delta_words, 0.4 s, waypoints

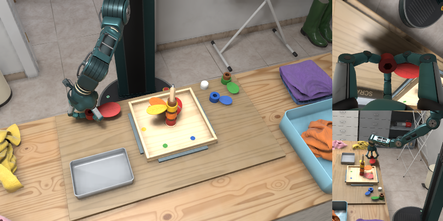R -254 918 698, 6 99 10, 95 -9 31, 32, tips 0 -25 136, 21 12 136, -21 12 135. Camera 966, 2 78 62, 100 -3 0

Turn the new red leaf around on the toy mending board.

R left 3 down 26 away 6 tipaway 1 ccw 1 tipleft 1 close 15t500502499i498497499m502497499
